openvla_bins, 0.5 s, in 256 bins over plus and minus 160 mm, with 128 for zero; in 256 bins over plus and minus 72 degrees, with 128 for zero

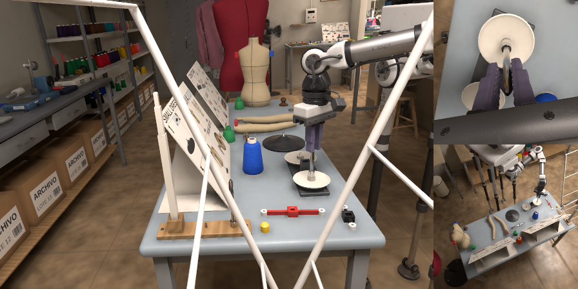R 257 4 819, 8 92 38, -83 27 -48, 15. Base. Camera 467, -8 -92 -38

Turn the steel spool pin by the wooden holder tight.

128 128 128 128 128 128 1 128 128 128
